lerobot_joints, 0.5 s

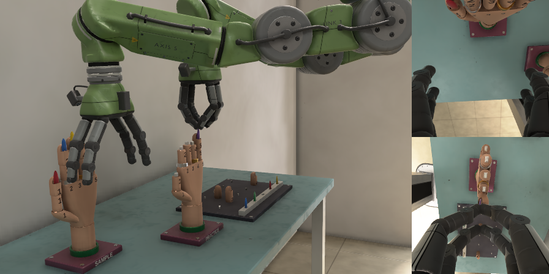R joints -47 12 52 53 110 159 147, 415 163 1050, 0 0 -100, 98 18 0, 0, tips 18 -4 146, 18 5 145, -18 6 147, -18 -6 147. L joints 36 -18 91 30 133 129 -173, 424 448 1007, 0 0 -100, 0 -100 0, 126, tips 18 74 147, 18 -74 147, -18 -74 147, -18 74 147. Torso joints 817. Base. Camera -144 1014 1185, 53 -83 -16, -84 -54 -3
{"right_j1.pos": -47.3, "right_j2.pos": 11.8, "right_j3.pos": 52.2, "right_j4.pos": 52.6, "right_j5.pos": 110.5, "right_j6.pos": 158.5, "right_j7.pos": 147.4, "right_grip.pos": 0, "right_thumb_x.pos": 18.2, "right_thumb_y.pos": -4.2, "right_thumb_z.pos": 145.8, "right_index_x.pos": 18.4, "right_index_y.pos": 4.6, "right_index_z.pos": 145.3, "right_middle_x.pos": -18.4, "right_middle_y.pos": 5.7, "right_middle_z.pos": 147.1, "right_ring_x.pos": -18.4, "right_ring_y.pos": -6.0, "right_ring_z.pos": 147.0, "left_j1.pos": 36.1, "left_j2.pos": -18.1, "left_j3.pos": 90.9, "left_j4.pos": 30.1, "left_j5.pos": 133.5, "left_j6.pos": 129.3, "left_j7.pos": -172.6, "left_grip.pos": 100, "left_thumb_x.pos": 18.4, "left_thumb_y.pos": 74.0, "left_thumb_z.pos": 146.6, "left_index_x.pos": 18.4, "left_index_y.pos": -74.1, "left_index_z.pos": 146.5, "left_middle_x.pos": -18.4, "left_middle_y.pos": -74.1, "left_middle_z.pos": 146.5, "left_ring_x.pos": -18.4, "left_ring_y.pos": 74.1, "left_ring_z.pos": 146.5, "t1.pos": 816.7, "forward.pos": 0.0, "left.pos": 0.0, "turn_left.pos": 0.0}

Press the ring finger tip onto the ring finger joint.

{"right_j1.pos": -42.3, "right_j2.pos": 0.4, "right_j3.pos": 65.7, "right_j4.pos": 50.0, "right_j5.pos": 112.7, "right_j6.pos": 156.2, "right_j7.pos": 120.6, "right_grip.pos": 20, "right_thumb_x.pos": 18.2, "right_thumb_y.pos": -21.4, "right_thumb_z.pos": 147.0, "right_index_x.pos": 18.4, "right_index_y.pos": 22.1, "right_index_z.pos": 146.5, "right_middle_x.pos": -18.4, "right_middle_y.pos": 22.3, "right_middle_z.pos": 147.0, "right_ring_x.pos": -18.4, "right_ring_y.pos": -22.5, "right_ring_z.pos": 147.0, "left_j1.pos": 36.1, "left_j2.pos": -18.3, "left_j3.pos": 91.0, "left_j4.pos": 30.1, "left_j5.pos": 133.4, "left_j6.pos": 129.4, "left_j7.pos": -172.7, "left_grip.pos": 100, "left_thumb_x.pos": 18.4, "left_thumb_y.pos": 74.0, "left_thumb_z.pos": 146.6, "left_index_x.pos": 18.4, "left_index_y.pos": -74.1, "left_index_z.pos": 146.5, "left_middle_x.pos": -18.4, "left_middle_y.pos": -74.1, "left_middle_z.pos": 146.5, "left_ring_x.pos": -18.4, "left_ring_y.pos": 74.1, "left_ring_z.pos": 146.5, "t1.pos": 816.7, "forward.pos": 0.0, "left.pos": 0.1, "turn_left.pos": 0.0}
